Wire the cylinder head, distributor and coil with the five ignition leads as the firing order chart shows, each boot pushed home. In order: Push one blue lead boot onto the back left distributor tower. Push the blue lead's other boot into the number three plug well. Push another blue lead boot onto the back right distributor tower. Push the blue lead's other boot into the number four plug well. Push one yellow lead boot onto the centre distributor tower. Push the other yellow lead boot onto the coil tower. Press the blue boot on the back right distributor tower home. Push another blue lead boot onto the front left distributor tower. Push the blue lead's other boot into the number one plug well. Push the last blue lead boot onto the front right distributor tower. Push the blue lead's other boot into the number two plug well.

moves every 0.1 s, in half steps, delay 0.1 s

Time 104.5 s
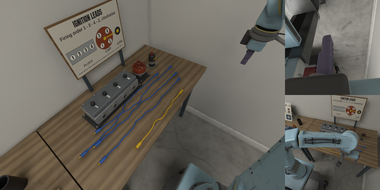C552 R589583347500600499562500579072e566528269

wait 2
R497500500 B500500499
R493500500500498500500 B500500497
R491500501 B500499495
R488500501500498500500 B500499494
R487500502500496500500 B500499492
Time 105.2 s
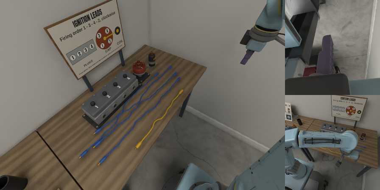C552 R589583347500600499562501579072e567528269

R483500500500496500500 B500499491
R481500501500496500500 B500499490
R480500502500496500500 B500498489
R477500502500496500500 B500498487
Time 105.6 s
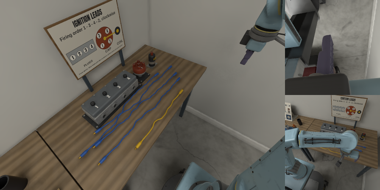C552 R588582347500600500562500579072e567527269

R477500502500494500500 B500498486
R474500501500494500500 B500498485
R471500501500494500500 B500498483
R470500502500492500500 B500498482
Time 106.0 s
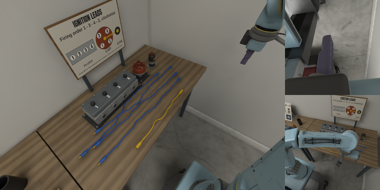C552 R589583347500600499562500578072e567527269

R467500501500492500500 B501498481
R465500503500492500500 B501498481
R464500501500492500500 B500497480
R466498500500492500500 B500497479
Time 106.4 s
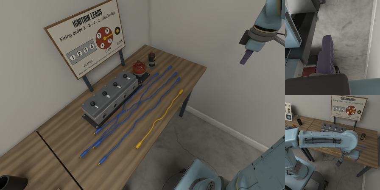C552 R589582347500600499562500579072e568526268

R462500502500492500500 B500497478
R460502502500490500500 B500497477
R461500500500490500500 B501497477
R460500502500492500500 B501498477
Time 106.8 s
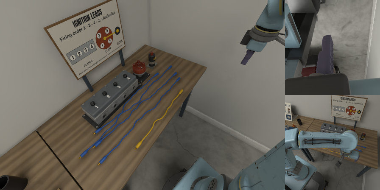C552 R589583347500600500562500579072e569526268

R460500502500492500500 B500498476
R461498500500490500500 B501497476
R458500503500490500500 B501497476
R458502503498490501500 B500497476
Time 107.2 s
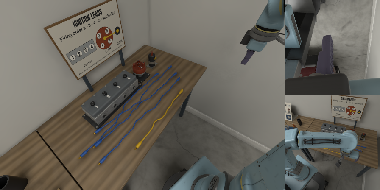C552 R589582347500600500562500579072e569525268

R462500498501490502500 B501497475
R458500503500490500500 B502497476
R458500503500490500500 B501497476
R461500500500492500500 B500497476
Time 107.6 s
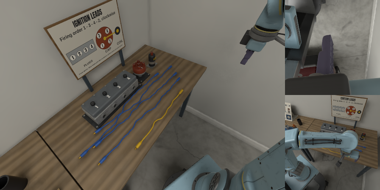C552 R589583347500600499562500579072e570525268

R463500499500492500500 B501498477
R461500503500490500500 B502498478
R462500502500490500500 B501498478
R468500500500492500500 B500497478
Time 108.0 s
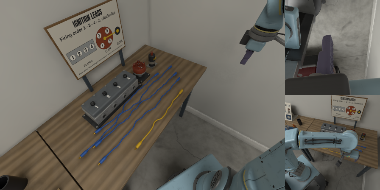C552 R589583347500600499562500579072e571524268

R466500500500492500500 B501498479
R467500501500492500500 B502498480
R465500503500492500500 B501498481
R473498500500494500500 B501498482
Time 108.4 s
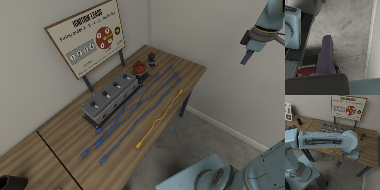C552 R589583347500600499562500579072e572524268

R471500501500494500500 B501498483
R474500501500494500500 B501499484
R477500502500494500500 B501499485
R476500500500494500500 B500499486
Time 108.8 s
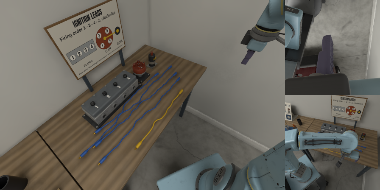C552 R589582347500600499562500578072e572524268

R481500501501496502500 B500499487
R484500502501496502500 B501499489
R484500502500496500500 B501499491
R486500500 B500499492
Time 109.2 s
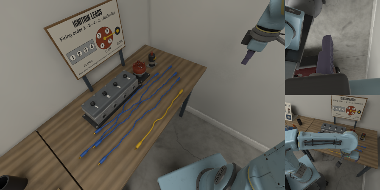C552 R589583347500600500562500578072e572524268

R489500498500498500500 B500499493
R493500500500496500500 B501500494
R494500502 B501500496
hold
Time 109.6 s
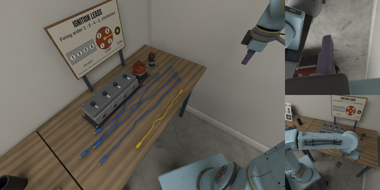C552 R589583347500600500562500578072e572524268

hold
hold
R489506522499498498460
R481514545499494496500
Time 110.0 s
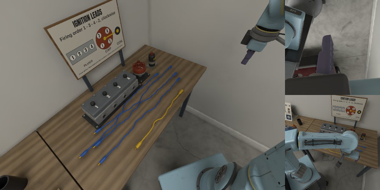C552 R588583349501600500562500579070e573524269

R477524561501484492500
R477528558502476486500
R479530554502472482500
R480534551502468479500
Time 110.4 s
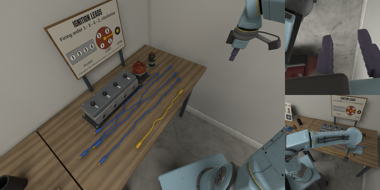C552 R584589361510599501548494588032e578527280

R480536548502468479500
R482540547503470480500
R483544552502468482500
R481546550501468480500
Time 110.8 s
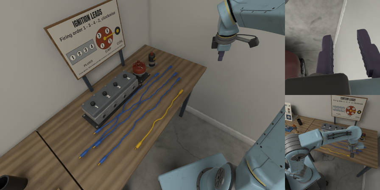C552 R580598372524597506524488596032e579530290

R481550550502470479500
R481554550503470480500
R479556554502470482500
R479560557502468482500
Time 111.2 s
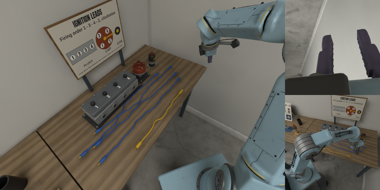C552 R575609384536592514499485599032e577536302

R479562557503468480500e494536561
R477564558502470479500
R477566561502470479500
R475570562503468480500
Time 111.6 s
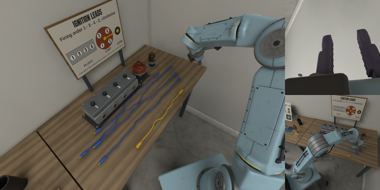C552 R571622395544587524476486596032e576542312

R475572562502468482500
R475572562502470482500
R476572563503470480500
R476572563503468480500
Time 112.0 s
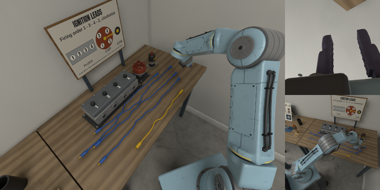C552 R564640411550578537449491586032e568556329

R475572562502468479500e474564553
R474574560502470482500
R478574555502476486500
R482570547502482489500
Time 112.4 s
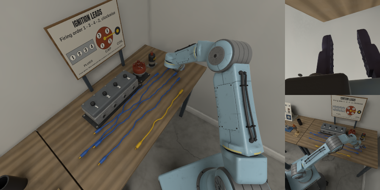C552 R559654422550572548433498574032e564567338

R487560534503490493500
R492546520
R500526510500500500500
hold
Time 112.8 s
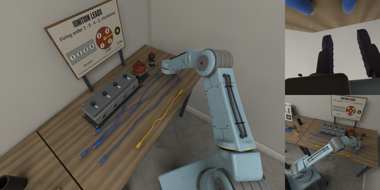C552 R557666429550570552428500569032e559580345

hold
hold
R494508509500500500491
R487518516
R487530516498500501500
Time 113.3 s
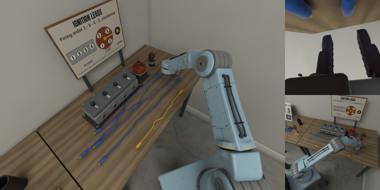C552 R556667430550570552428500569026e558583346

R493536510
R496532505e502526510
R497524502
hold
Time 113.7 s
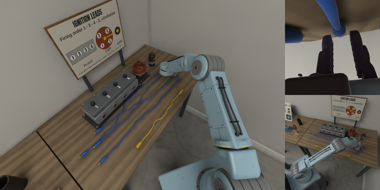C552 R554674432550570551428500569023e557589349

R500504500500498500500
hold
hold
hold
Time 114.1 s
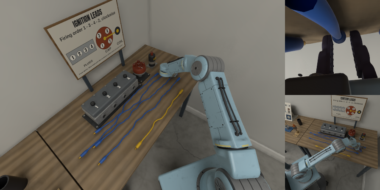C552 R554675433549570552427500569023e558589349

R500500500500500500477
hold
hold
hold
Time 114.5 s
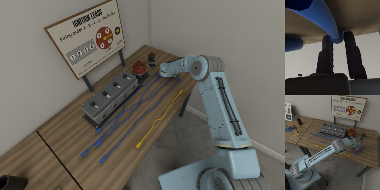C552 R554675433549570552427500569015e558589349

hold
hold
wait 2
R496476498501502502500
R490452497501504504500
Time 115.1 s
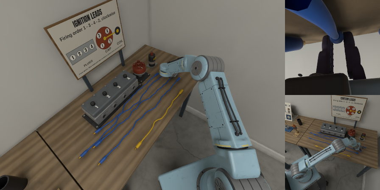C552 R554673432549570552428500569014e558587348

R479442495499510513500
R474448494501518522500
R470456492502522528500
R470464492502522530500
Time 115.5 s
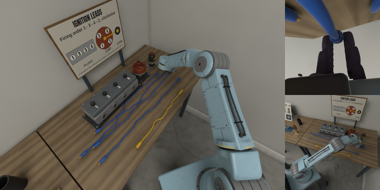C552 R549662431544577547437489577014e559581345

R468468493501524529500
R468470493501524529500
R465472493502524530500
R463472492502524530500e512492496
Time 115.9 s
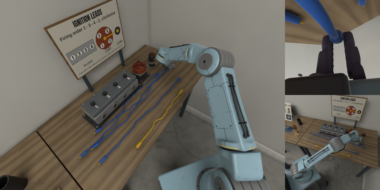C552 R542656430535584541454477586014e560578344

R460472492502522528500e510494498
R459474490502524528500
R457474491502524530500
R454476493502524530500
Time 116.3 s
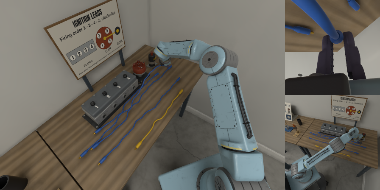C552 R532649427521590537479467592014e562576343

R455478492502524530500
R453478492502522530500
R453480492502522528500
R454482493502524528500
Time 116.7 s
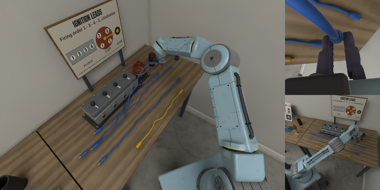C552 R522645426508593536504463593014e562574342

R451482493502524530500
R454482493502522530500
R452484495502522530500
R455486495502524530500
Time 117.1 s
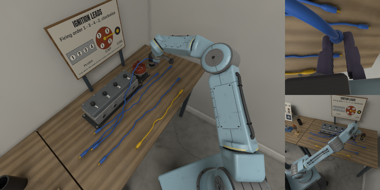C552 R511641425493592538529465589014e562573342

R455488495502524530500e506500501
R456488497502524530500e504502502
R457490498502524528500
R457490498502522528500
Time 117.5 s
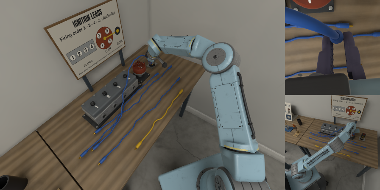C552 R501638424481589542552473581014e562573341

R458492500502522530500
R462494502502524530500
R462496502502524530500
R462496502504522529500
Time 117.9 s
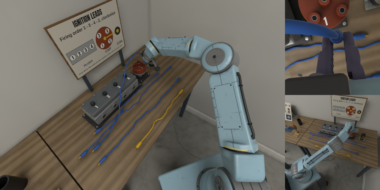C552 R492637424469582548570486570014e561573341

R466498504502522528500
R466498507501520526500
R465504513500514517500
R467508516501508509500e478524513
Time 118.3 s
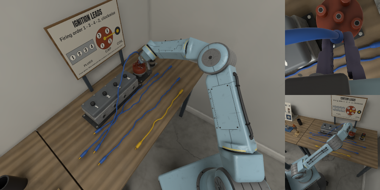C552 R486637425463576554581498559014e558572341

R479506512501504504500e487518509
hold
hold
hold
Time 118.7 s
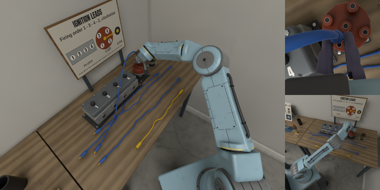C552 R482638427462574555582500557014e555576342

hold
hold
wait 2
R486498508
R473496517501500502500
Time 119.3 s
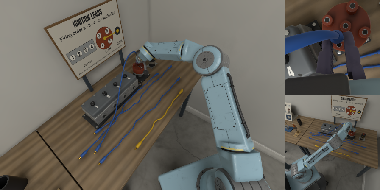C552 R482638428462574555582500557014e554576343

R463500521504500502500
R467504519505500504500
R476510515
R489514508501502502500
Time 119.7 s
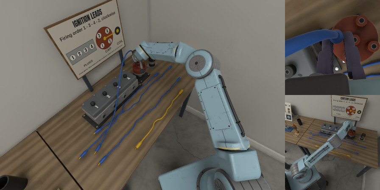C552 R475638432460572557582500557014e548582344

R497512502
R500512500501500502500
R500518500
R500524500
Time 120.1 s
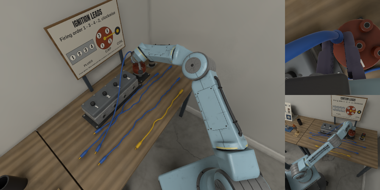C552 R474640432460571558582500557014e547583345

R498536501499500498500
R498540501
R500534503
R500524503
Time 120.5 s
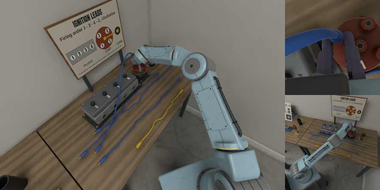C552 R474644432460570559582499557015e547584345

R500512503
R500500503
R498496501
hold
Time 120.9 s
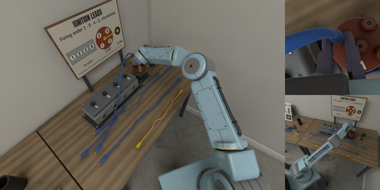C552 R474644432460572558582500557014e547584345

hold
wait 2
R500500500500500500500
hold
hold
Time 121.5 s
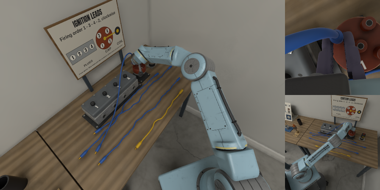C552 R474644432461572557582500557014e547584345

hold
R500500500500500500510
R500500500500500500507
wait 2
R502496496
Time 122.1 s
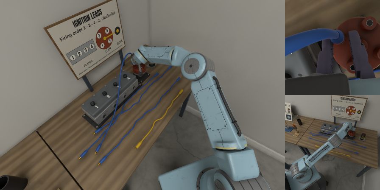C552 R474644432461572557582500557022e547584345

R509484479
R516472460498500501500
R510474444487506499500
R502486440474512498512
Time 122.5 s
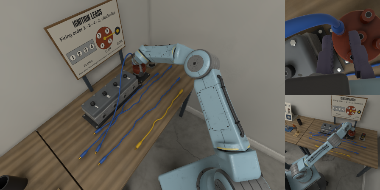C552 R476639426461573556583501556022e549575341

R492496444470514499500
R491500450467514499500
R485506447466514497500
R481506442464516498500
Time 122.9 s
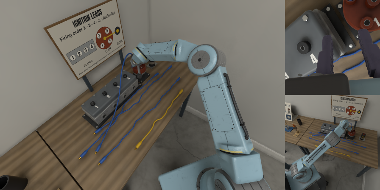C552 R475639414467584543588512545034e548571338

R478508437464516498500
R475510434466514497500
R470512430466514497500e479506498
R467512425466516497500e479508498
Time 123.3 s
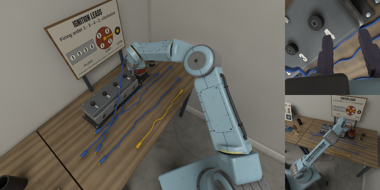C552 R471640402472592526593519532034e544571337

R465516419464516498500
R460516413466514500500
R459518411467514499500
R458518410466516497500
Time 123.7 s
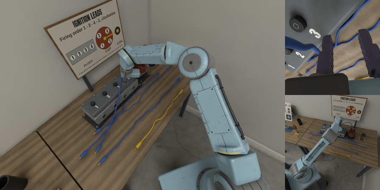C552 R462644382475597502596525513034e538572336

R456520406464516498500
R455520405464514498500
R452520401467514499500
R452520401467514499500e477518502
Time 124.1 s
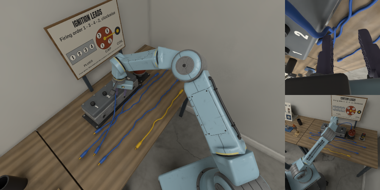C552 R453647364476595482597524497034e534573335

R455520402466516497500e477524506
R454522403467516499500
R452522401467514499500
R456520406466514500500
